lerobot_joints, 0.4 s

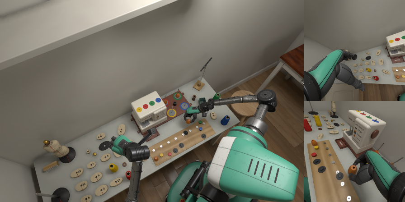R joints 37 93 -66 119 103 -20 1, 380 -282 134, -11 39 -91, 97 26 0, 15, tips 15 25 124, 15 66 125, 6 44 64, -10 41 57, -22 41 52. L joints 110 43 -50 94 75 -115 42, 463 206 617, 0 0 -100, -100 0 0, 96, tips 15 12 123, 21 -106 124, 4 -106 125, -13 -107 122, -28 -104 102. Torso joints 297. Base. Camera 195 312 1507, 32 -36 -88, -79 -62 -4
{"right_j1.pos": 37.2, "right_j2.pos": 93.3, "right_j3.pos": -65.9, "right_j4.pos": 118.8, "right_j5.pos": 102.8, "right_j6.pos": -20.1, "right_j7.pos": 0.9, "right_grip.pos": 15, "right_thumb_x.pos": 14.8, "right_thumb_y.pos": 25.2, "right_thumb_z.pos": 124.1, "right_index_x.pos": 15.0, "right_index_y.pos": 66.0, "right_index_z.pos": 125.0, "right_middle_x.pos": 6.1, "right_middle_y.pos": 44.0, "right_middle_z.pos": 64.0, "right_ring_x.pos": -9.6, "right_ring_y.pos": 41.1, "right_ring_z.pos": 57.2, "right_little_x.pos": -21.5, "right_little_y.pos": 41.0, "right_little_z.pos": 52.0, "left_j1.pos": 110.4, "left_j2.pos": 42.6, "left_j3.pos": -50.3, "left_j4.pos": 93.8, "left_j5.pos": 75.0, "left_j6.pos": -115.4, "left_j7.pos": 42.5, "left_grip.pos": 100, "left_thumb_x.pos": 15.0, "left_thumb_y.pos": 12.0, "left_thumb_z.pos": 123.1, "left_index_x.pos": 21.1, "left_index_y.pos": -105.7, "left_index_z.pos": 124.2, "left_middle_x.pos": 4.0, "left_middle_y.pos": -106.2, "left_middle_z.pos": 125.3, "left_ring_x.pos": -12.5, "left_ring_y.pos": -106.9, "left_ring_z.pos": 121.5, "left_little_x.pos": -28.1, "left_little_y.pos": -104.4, "left_little_z.pos": 102.2, "t1.pos": 297.3, "forward.pos": 0.0, "left.pos": 0.0, "turn_left.pos": 0.0}

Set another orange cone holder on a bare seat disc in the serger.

{"right_j1.pos": 40.7, "right_j2.pos": 89.7, "right_j3.pos": -59.2, "right_j4.pos": 118.8, "right_j5.pos": 69.9, "right_j6.pos": -27.4, "right_j7.pos": 48.5, "right_grip.pos": 0, "right_thumb_x.pos": 16.0, "right_thumb_y.pos": 43.7, "right_thumb_z.pos": 119.2, "right_index_x.pos": 17.4, "right_index_y.pos": 49.9, "right_index_z.pos": 120.1, "right_middle_x.pos": 6.1, "right_middle_y.pos": 45.0, "right_middle_z.pos": 62.2, "right_ring_x.pos": -10.0, "right_ring_y.pos": 43.4, "right_ring_z.pos": 55.4, "right_little_x.pos": -21.2, "right_little_y.pos": 40.9, "right_little_z.pos": 51.9, "left_j1.pos": 110.4, "left_j2.pos": 42.5, "left_j3.pos": -50.3, "left_j4.pos": 93.7, "left_j5.pos": 75.0, "left_j6.pos": -115.4, "left_j7.pos": 42.5, "left_grip.pos": 100, "left_thumb_x.pos": 15.0, "left_thumb_y.pos": 12.0, "left_thumb_z.pos": 123.1, "left_index_x.pos": 21.1, "left_index_y.pos": -105.7, "left_index_z.pos": 124.2, "left_middle_x.pos": 4.0, "left_middle_y.pos": -106.2, "left_middle_z.pos": 125.3, "left_ring_x.pos": -12.5, "left_ring_y.pos": -106.9, "left_ring_z.pos": 121.5, "left_little_x.pos": -28.1, "left_little_y.pos": -104.4, "left_little_z.pos": 102.2, "t1.pos": 297.3, "forward.pos": -0.1, "left.pos": -0.2, "turn_left.pos": 0.0}
